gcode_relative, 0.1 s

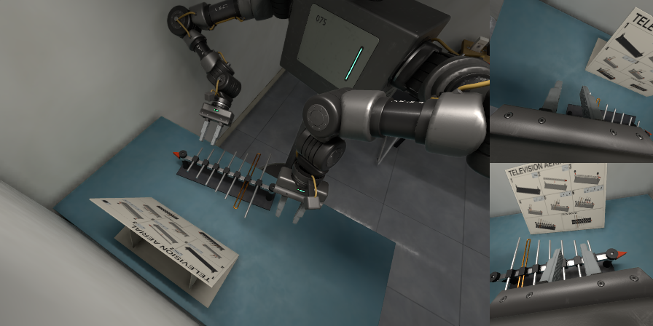R 473 -147 206, 73 41 -54, 49 -87 0, 34. L 491 241 310, 30 16 -94, 49 -87 1, 34. Base. Camera 745 313 861, -40 -39 -83, -77 63 8

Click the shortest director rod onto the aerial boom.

T1 G91 G1 X-0.2 Y0.4 Z0.5
